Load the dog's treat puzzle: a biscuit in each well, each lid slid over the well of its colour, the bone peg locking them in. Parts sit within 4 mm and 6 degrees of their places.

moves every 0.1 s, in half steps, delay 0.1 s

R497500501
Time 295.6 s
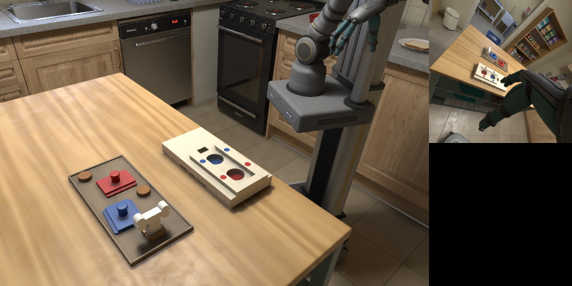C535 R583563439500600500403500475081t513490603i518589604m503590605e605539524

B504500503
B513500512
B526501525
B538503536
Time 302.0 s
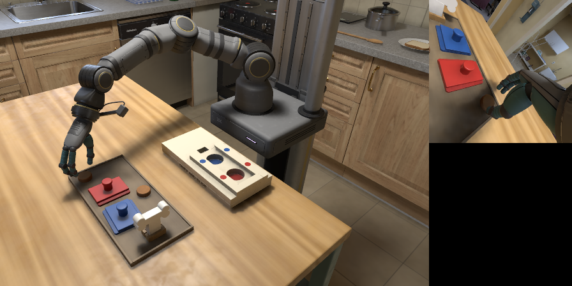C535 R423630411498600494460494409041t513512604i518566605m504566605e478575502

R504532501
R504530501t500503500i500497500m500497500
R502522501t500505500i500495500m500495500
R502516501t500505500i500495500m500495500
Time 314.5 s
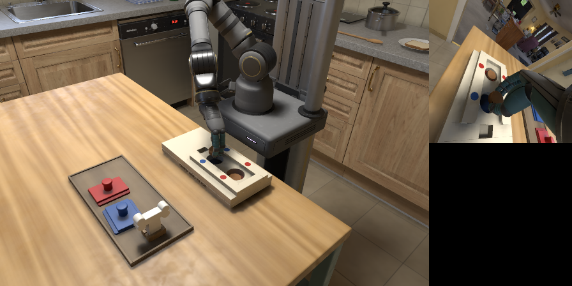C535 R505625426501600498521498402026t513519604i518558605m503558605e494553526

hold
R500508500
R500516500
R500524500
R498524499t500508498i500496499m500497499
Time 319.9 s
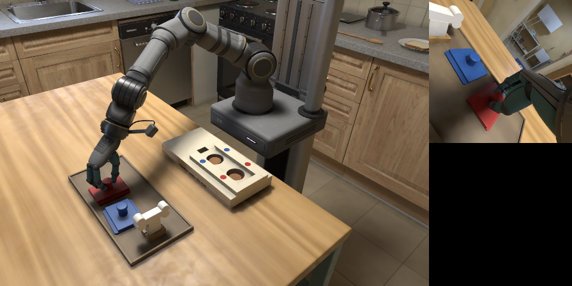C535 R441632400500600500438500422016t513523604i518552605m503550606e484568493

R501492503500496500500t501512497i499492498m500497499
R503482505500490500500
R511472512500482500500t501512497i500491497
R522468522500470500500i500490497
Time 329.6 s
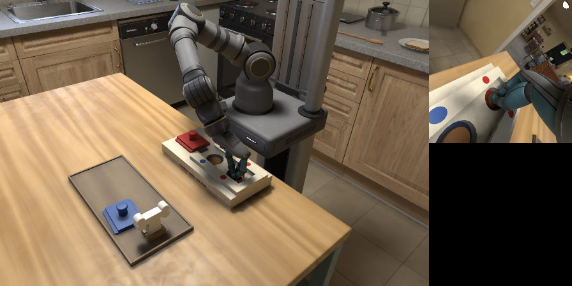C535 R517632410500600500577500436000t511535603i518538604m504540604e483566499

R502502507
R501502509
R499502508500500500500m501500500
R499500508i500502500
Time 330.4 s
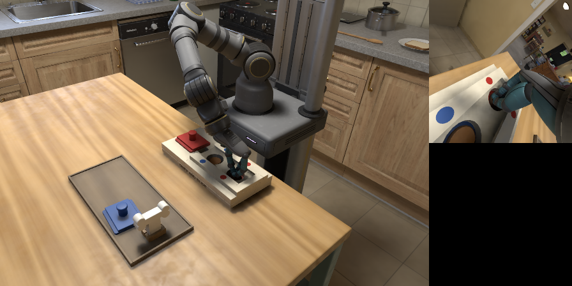C535 R517632412500600500577500436000t511533603i518540605m504540604e483566501

R499474502t500501500i501503501m500501501
R499450502t500494500i501510502m500508501
R500434500t500485501i502519502m500516501
R500438500t501482501i500523501m500518500
R498458499i500515499m500515500
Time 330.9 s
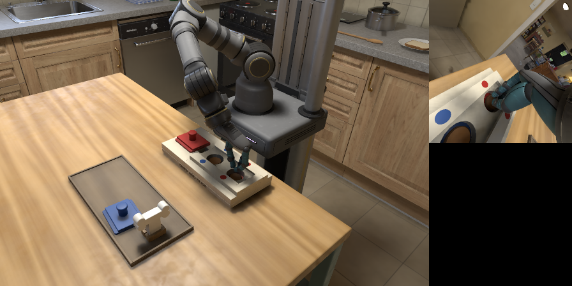C535 R518626412500600500577500436007t511528604i519547607m504548605e484564502

Ri499510499m500509500
R499492502i499504499
Rt500499500
hold
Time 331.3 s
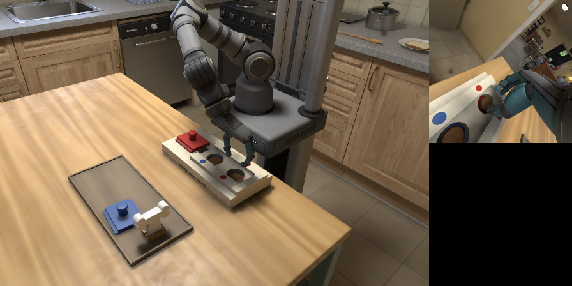C535 R517621412500600500577500436036t512515604i519564606m504562605e484562503

Rt501501500i499499500
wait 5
R499508496t500505500i500494500m500495500
R499518489
R498528487i500494500m500495500
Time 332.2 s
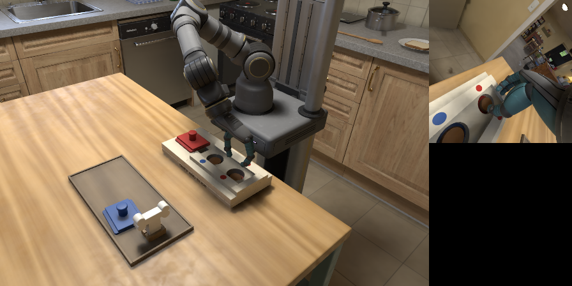C535 R518622412500600500577500436030t513517604i518560606m504561605e484562503

R497532489t500504500i500494500m500495500
R498532493t500504500i500494500m500495500
R499532496t500504500i500494500m500495500
R500528500t500504500i500493500m500495500
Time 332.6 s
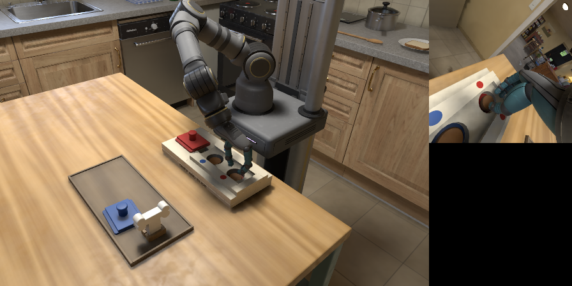C535 R517627410500600500577500436019t513522604i518553606m504554605e484564500

R500524500t500504500i500493500m500495500
R500518500t500504500i500493500m500494500
R500514500t500504500i500494499m500494500
R500510500t500505500m500494500
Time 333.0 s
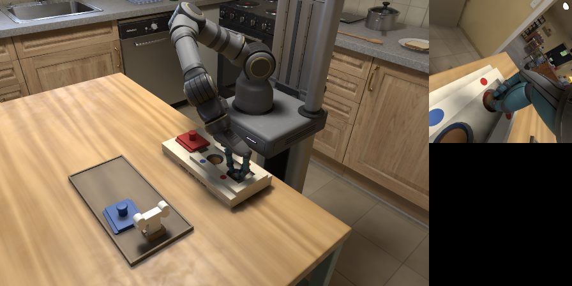C535 R517631410500600500577500436008t513527604i518545606m504548606e483566499

R497508501t500505500m500495499
R497506501t500505500i500499500
Rt499505500m500498500
Rt499505500
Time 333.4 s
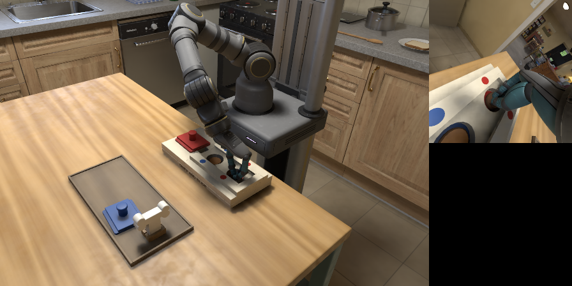C535 R517632410500600500577500436000t513532605i518542606m504542605e483566499

Rt500503499i500498499
R500506500t501508497i499494498m500497499
Rt501513495i499491497m500496498
Rt501514495i499490496m500496498
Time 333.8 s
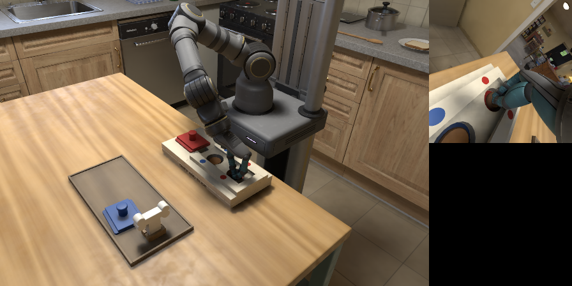C535 R517632410500600500577500436000t513535604i517542605m504541605e483566499

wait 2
R497502501i499491496
R499502504t502510496i499492497
R498502506
R499502508t502511495i498492496
Rt502508497i499493497m501498499
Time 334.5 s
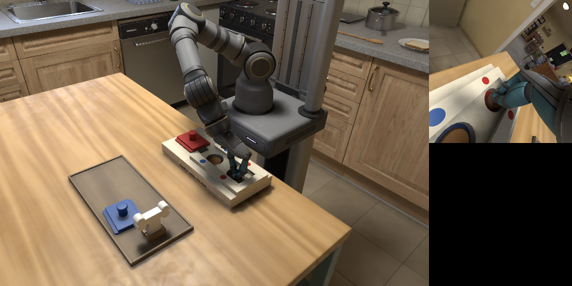C535 R518632410500600500577500436000t512537604i518541605m503540605e483566499

R500502506t502511495i499491496m501497498
R498502506
hold
hold
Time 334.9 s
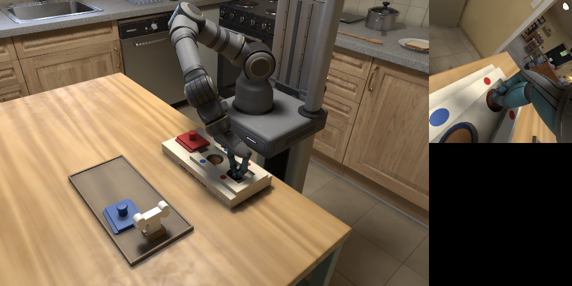C535 R518632411500600500577500436000t512537603i519541605m504540605e483566500

hold
hold
Rt502511496
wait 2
R497482501
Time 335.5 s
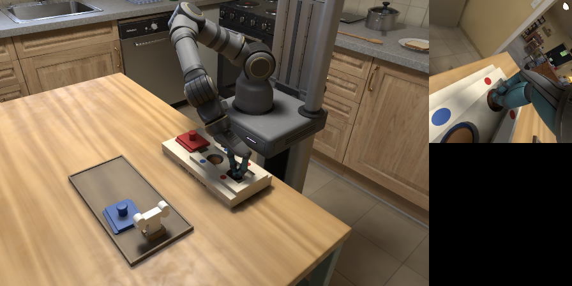C535 R518632411500600500577500436000t512537603i519541605m504540605e483566500

R494464505497502501500
R484452512492512506500
R471454520488520511500
R458466527485526514500
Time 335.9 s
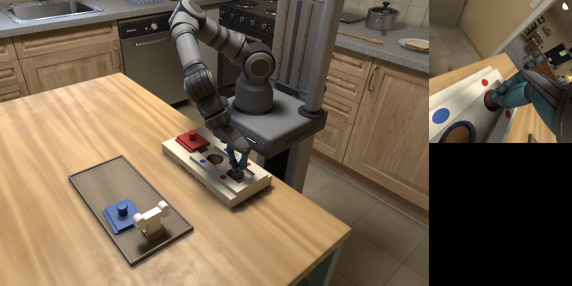C535 R517628411499600498576500435000t512537604i519541605m504540605e484564502

R452478531487524515500
R453490529490520512500
R459496523493514508500
R472500514t501504499i498497499m500499500
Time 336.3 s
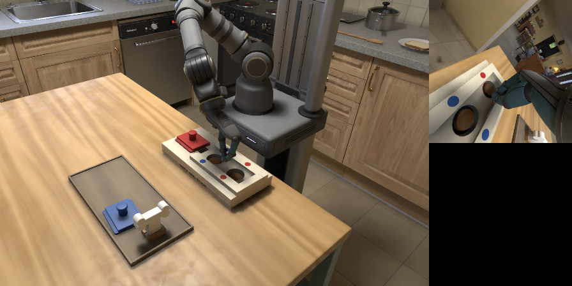C535 R510623416490599492567500425000t512537604i519541605m504540605e487557513

Rt501501499i499499499m499500500
Ri499498499m499500500
Rt500502499
hold
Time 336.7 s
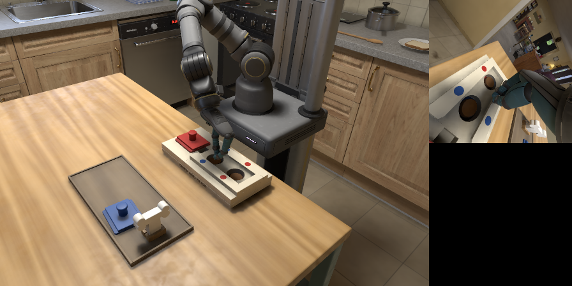C535 R506623417488599490564500423000t512535604i518542605m503541605e488557516

hold
Rt502503499i500502501
Rt520510496i503523504m499512504
Rt535522487i504551496m497543506
Rt537532475i503564482m500572492
Rt521537467i502556473m502571478
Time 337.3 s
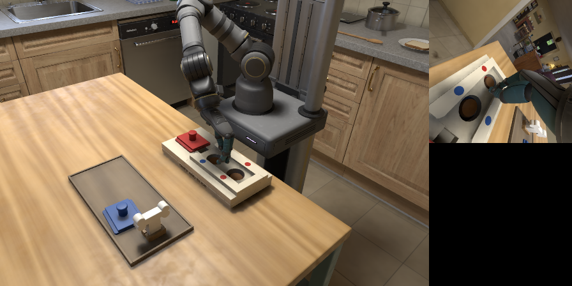C535 R506624417488599490564500423011t539548598i521575608m501567612e488557516

Rt504533468i501535475
Rt494522479i500515486m502519485
Rt496509491i500504495m501504496
Rt496500502i501498502m500484510
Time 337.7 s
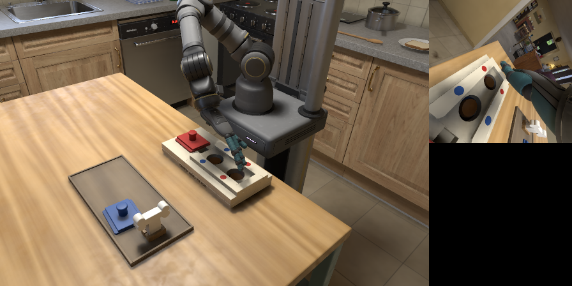C535 R506624417488599490564500423024t551585563i522617585m504626589e488557516

Rt494491511i502487510m500437515
Rt487485515i502484512m501412484
Rt481483513i502483510m501430456
Ri501488506m501468455
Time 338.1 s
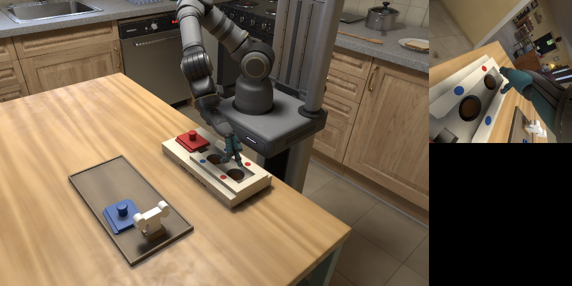C535 R506624417488599490564500423000t540575575i524601598m504548593e488557516

Rt490494503i500494502
Rt497497500i499496501
Rt499498500i500502498m500500495
R501506503i501503498m500501496
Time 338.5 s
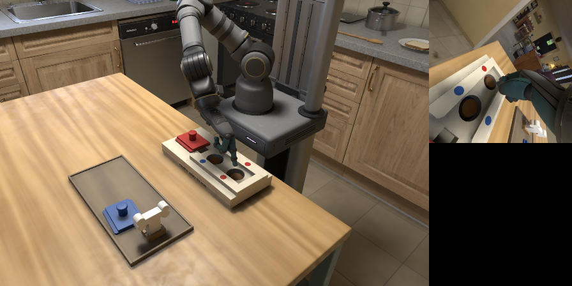C535 R506624417488599490564500423000t528567579i523588604m505533558e488557516

R503518503
R503528505
R503534503m500500499
R501532503
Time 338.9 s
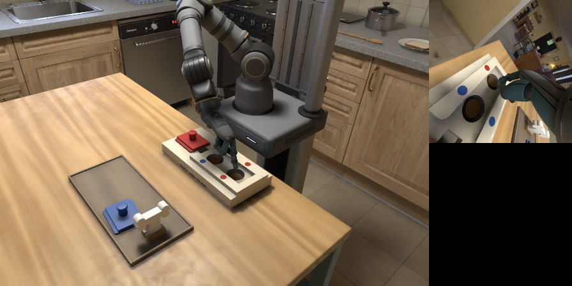C535 R507626418488599490564500423000t528566579i524589604m505534554e488557515

R500528500
R500518500
R498510499
hold
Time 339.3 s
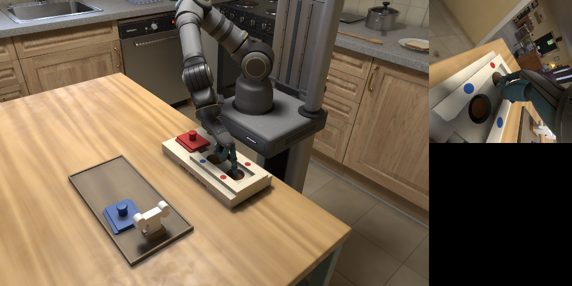C535 R507631418488599490564500423000t528566579i524589604m505534554e487558514

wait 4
R499500502
hold
R500502500
R500502500
hold
